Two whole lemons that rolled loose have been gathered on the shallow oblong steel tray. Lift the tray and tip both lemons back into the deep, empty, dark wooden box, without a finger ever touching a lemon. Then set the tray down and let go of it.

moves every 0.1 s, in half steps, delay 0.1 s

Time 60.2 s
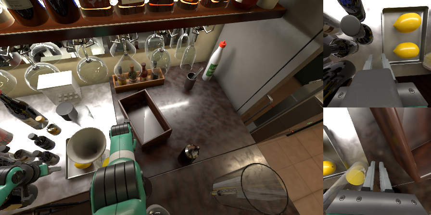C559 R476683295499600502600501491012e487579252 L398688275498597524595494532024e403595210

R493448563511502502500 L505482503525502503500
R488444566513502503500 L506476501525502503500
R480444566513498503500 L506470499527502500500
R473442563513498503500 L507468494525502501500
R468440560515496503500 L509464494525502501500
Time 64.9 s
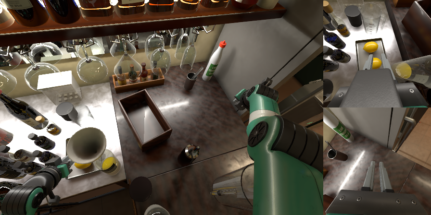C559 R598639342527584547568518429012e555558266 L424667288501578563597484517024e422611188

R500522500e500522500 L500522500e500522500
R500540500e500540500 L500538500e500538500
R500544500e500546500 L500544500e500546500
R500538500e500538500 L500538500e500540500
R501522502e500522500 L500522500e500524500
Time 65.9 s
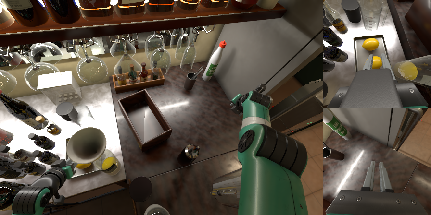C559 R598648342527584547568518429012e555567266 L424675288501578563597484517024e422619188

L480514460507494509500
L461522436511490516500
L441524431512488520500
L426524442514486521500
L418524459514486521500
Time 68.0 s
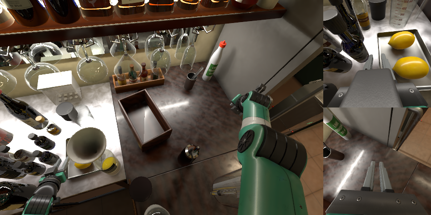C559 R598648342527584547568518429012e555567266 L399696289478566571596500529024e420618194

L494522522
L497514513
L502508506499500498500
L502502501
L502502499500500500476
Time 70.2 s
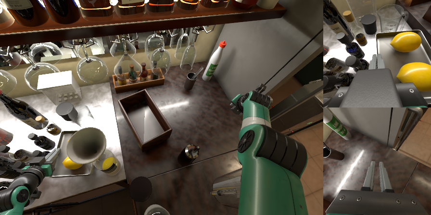C559 R598648342527584547568518429012e555567266 L399675295494568573600502506002e418619192

L507450525502516499500
L504472515
L502490506
hold
hold
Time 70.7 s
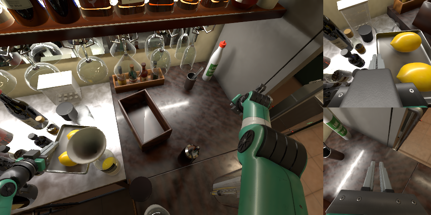C559 R598648342527584547568518429012e555567266 L400667298500567574600503496002e417618195

hold
hold
L498498501499500496500
hold
hold
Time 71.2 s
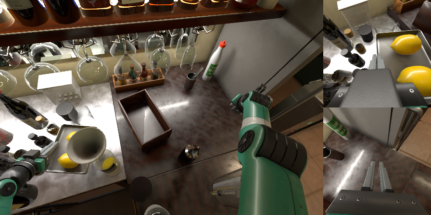C559 R598648342527584547568518429012e555567266 L400667299501567574600503497002e417618195

L500498500501500496500
hold
hold
L505480517499506498500
L510464537499510498500
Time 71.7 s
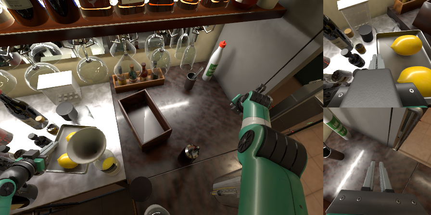C559 R598648342527584547568518429012e555567266 L400667299501567574600502496002e417618195

L515448568499512498500
L520448592502512499500
L530454608502510499500
L541458611501512498500
L556458605499516498500
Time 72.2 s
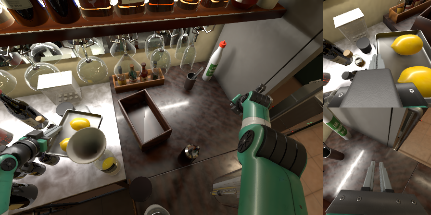C559 R598648342527584547568518429012e555567266 L404658316506567574599504488002e414614208

L570454595498522499500
L587452581496524499500
L599452570496526499500
L607454555495526504500
L610454544496528507500
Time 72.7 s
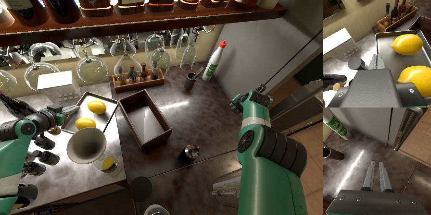C559 R598648342527584547568518429012e555567266 L421648335517569571596505472002e416601229

L607458532496530516500
L598462524500534521500
L583468516501536525500
L574472511503536524500
L565476509505532524500
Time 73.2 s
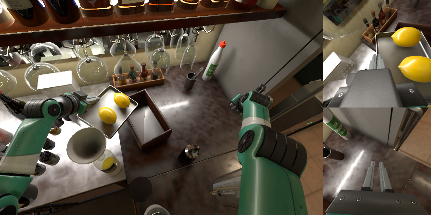C559 R598648342527584547568518429012e555567266 L443641341522573565584520449002e424590240

L558476507506530523500
L547480505505524519500
L534484503504520515500
L521488502
hold
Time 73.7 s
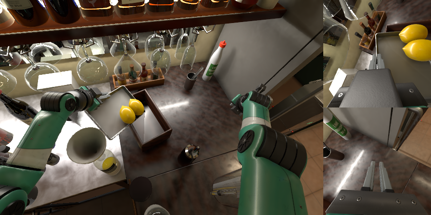C559 R598648342527584547568518429012e555567266 L454637342522574564567536435002e431585243

hold
hold
hold
L511494501499506504500
L521490502503510510500
L538482502505518519500
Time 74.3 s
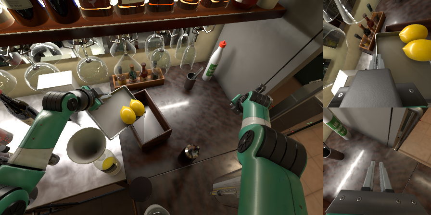C559 R598648342527584547568518429012e555567266 L455636342522574564565538434002e431585243

L546476502507520525500
L552472502508522529500
L554470501511522530500
L554468501511520532500
L554468499512520534500
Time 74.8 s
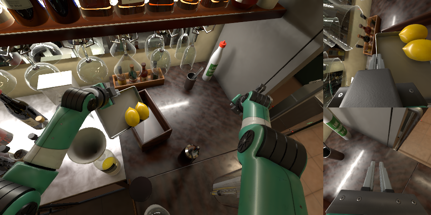C559 R598648342527584547568518429012e555567266 L465631343515573566543555429002e439581244

L553468498512518534500
L553468496514516534500
L550470492516514535500
L549470490516514535500
L549470488518514534500
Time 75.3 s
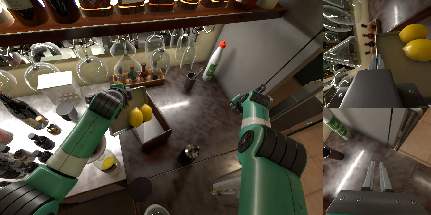C559 R598648342527584547568518429012e555567266 L477625342504568573516572433002e449578242

L548472487518514534500
L548472485520512534500
L545474481520512534500
L542476480521510531500
L538478479521510530500
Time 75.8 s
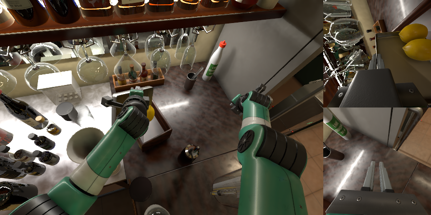C559 R598648342527584547568518429012e555567266 L487619339495555583489582444002e457579237

L532482481517508524500
L524486483514506519500
L514492490508504512500
L507496496
hold
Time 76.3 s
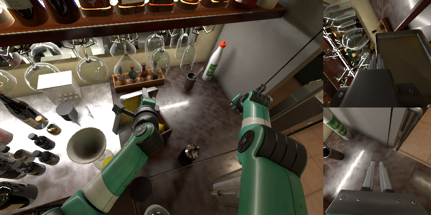C559 R598648342527584547568518429012e555567266 L493616335491544589473585455002e462582232

hold
hold
hold
hold
hold
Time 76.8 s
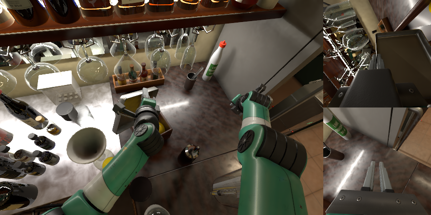C559 R598648342527584547568518429012e555567266 L493616335491544589473585455002e462582232

hold
hold
hold
hold
hold
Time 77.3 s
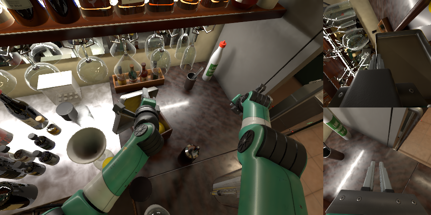C559 R598648342527584547568518429012e555567266 L493616335491544589473585455002e462582232

hold
hold
hold
hold
hold
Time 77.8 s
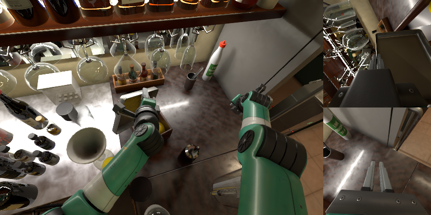C559 R598648342527584547568518429012e555567266 L493616335491544589473585455002e462582232

hold
L493502504495498495500
L484506511490496488500
L468514519481492476500
L457520525476488467500
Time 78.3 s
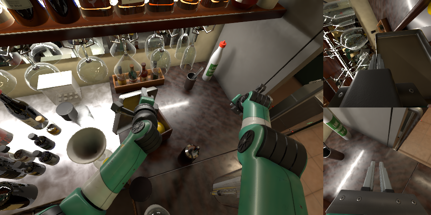C559 R598648342527584547568518429012e555567266 L491617336492548588478585452002e461582233

L444528528471486456500
L433534527469482450500
L424540524468480445500
L422542518469478442500
L420544512473476441500
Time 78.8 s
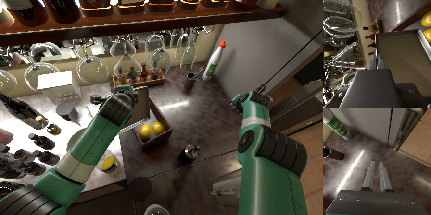C559 R598648342527584547568518429012e555567266 L478624342503567574514573433002e452579240

L419544506476474442500
L416542503478470444500
L415540499480466445500
L413538495483460447500
L411534494484456450500
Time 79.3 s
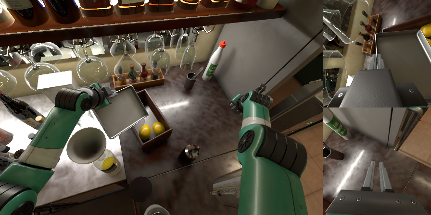C559 R598648342527584547568518429012e555567266 L459634343519574565556546431002e436582244

L406532491487452454500
L401532488490450455500
L391536483493452460500
L381540475498454463500
L372544465503460474500
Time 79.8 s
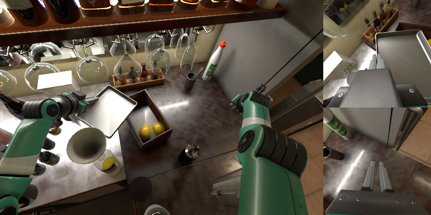C559 R598648342527584547568518429012e555567266 L438641340521572566588516456002e424591240

L371548453505466482500
L378550436506470490500
L387548422505470495500
L405546400503472497500
R500500500 L424544384501478498500
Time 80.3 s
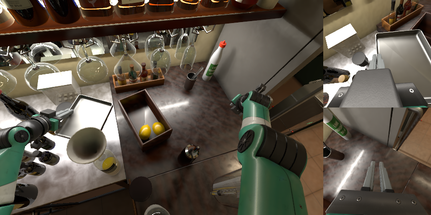C559 R598648342527584547568518429012e555567266 L411652328510567573598507480002e414605225

L446544374501484498500
L462552372501486496500
L472574385499478496500
L477600405499468496500
L481622433499460496500
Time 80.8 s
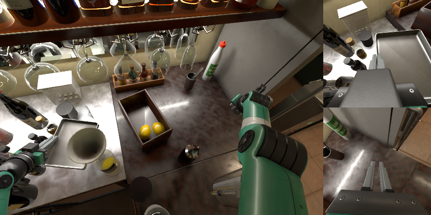C559 R598648342527584547568518429012e555567266 L400664301500566575600505496002e416617199

L485630454501456496500
L489618474501462496500
L494598487501470496500
L499574496499480496500
L502556499499488496500
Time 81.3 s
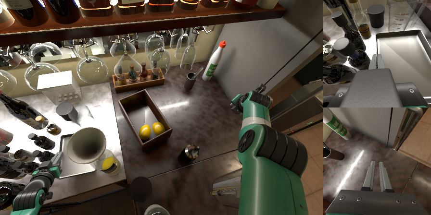C559 R598648342527584547568518429012e555567266 L396690293480566573597503525002e418618195

L502542501499494498500
L504534501501496498500
L505522503
L507512502
hold
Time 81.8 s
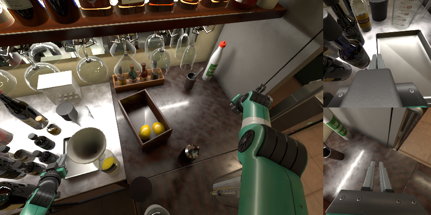C559 R598648342527584547568518429012e555567266 L396698293477566572596502529002e418616204

L500500500499500498500
hold
hold
L500500500501500498500
hold
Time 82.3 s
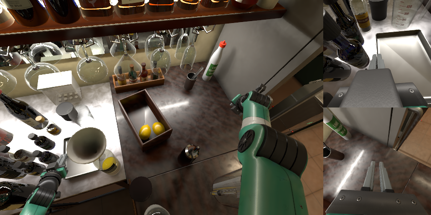C559 R598648342527584547568518429012e555567266 L397698293477566571596502529002e418616204

hold
L502502501500500500521
hold
hold
hold
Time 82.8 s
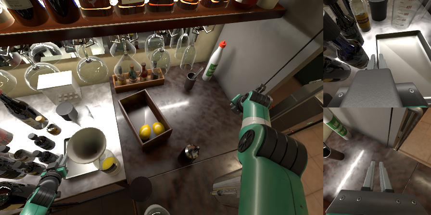C559 R598648342527584547568518429012e555567266 L397698293477566572596502529018e418616204

L499502498
hold
L499498496
L504484484
L509470466
L518454447
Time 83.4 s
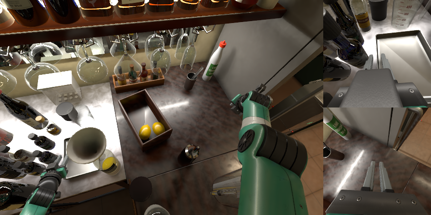C559 R598648342527584547568518429012e555567266 L397698292477566571596502529023e418616203

L522444438
L521444440
L515452450
L508470469
hold
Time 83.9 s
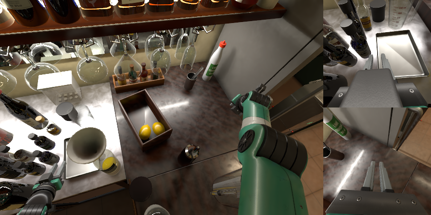C559 R598648342527584547568518429012e555567266 L401687280478566571596501529023e421620181

hold
L500500500
hold
L501496498500500500536
L507474490
L515446479
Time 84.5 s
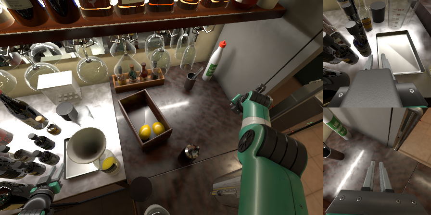C559 R598648342527584547568518429012e555567266 L401685278477566572596501529023e422620179

L519428472
L519428470
L513450480
hold
hold
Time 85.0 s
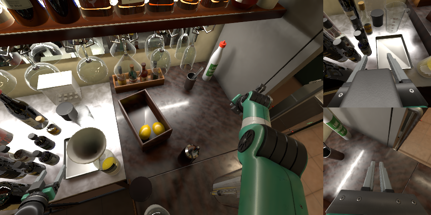C559 R598648342527584547568518429012e555567266 L405672273477566571596501529059e422619169

hold
hold
hold
hold
hold
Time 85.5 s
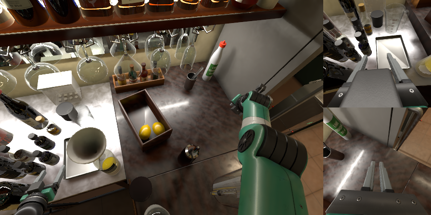C559 R598648342527584547568518429012e555567266 L405671273477566571596501529059e422619169

hold
hold
hold
hold
hold
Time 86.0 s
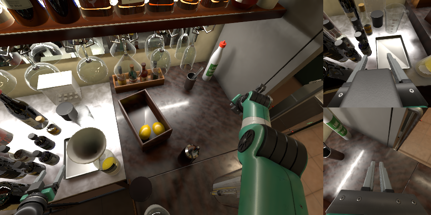C559 R598648342527584547568518429012e555567266 L405671273477566571596501529059e422619169

done
